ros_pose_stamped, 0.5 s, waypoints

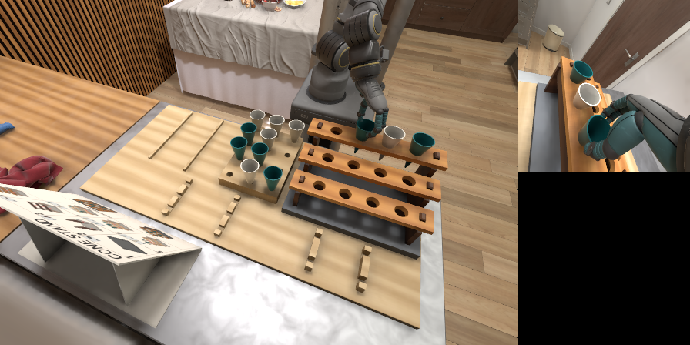R 388 153 218, 0 1 -100, 76 65 0, 40, tips 13 11 105, 18 64 105, 4 63 106. Base. Camera 955 96 636, -59 -24 -77, -39 92 1
pose: {position: {x: 0.3877, y: 0.1526, z: 0.2177}, orientation: {x: -0.420, y: -0.907, z: -0.004, w: 0.004}}
gripper: {position: 0.0402}
thumb: {thumb_x: 0.0133, thumb_y: 0.0105, thumb_z: 0.1046}
index: {index_x: 0.0179, index_y: 0.0635, index_z: 0.1052}
middle: {middle_x: 0.0037, middle_y: 0.0631, middle_z: 0.1056}
base: {forward: 0.0000, left: 0.0000, turn_left: 0.000}

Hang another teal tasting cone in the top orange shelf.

pose: {position: {x: 0.3878, y: 0.1524, z: 0.2202}, orientation: {x: -0.420, y: -0.907, z: -0.003, w: 0.004}}
gripper: {position: 0.0424}
thumb: {thumb_x: 0.0135, thumb_y: 0.0090, thumb_z: 0.1047}
index: {index_x: 0.0181, index_y: 0.0653, index_z: 0.1054}
middle: {middle_x: 0.0037, middle_y: 0.0647, middle_z: 0.1058}
base: {forward: 0.0001, left: 0.0000, turn_left: 0.000}
